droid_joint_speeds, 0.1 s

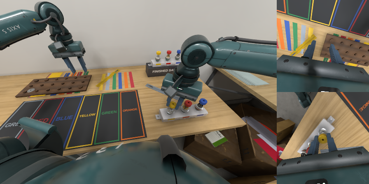R joints 102 27 -89 114 102 -92 101, 362 -54 88, 0 -1 -100, 24 97 -1, 24. L joints 125 73 -110 100 -78 101 -128, 417 404 142, 1 -1 -100, -42 91 -1, 43. Torso joints 254. Base. Head 15 45. Camera 108 21 384, 68 18 -71, 26 -97 0

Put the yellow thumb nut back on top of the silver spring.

[0.08, 0.00, -0.09, 0.00, 0.04, 0.09, 2.05, 1.00, 0.00, 0.00, 0.00, 0.00, 0.00, 0.00, 0.00, 0.61, 0.001, 0.000, 0.000, 0.00, 0.00, 0.00]
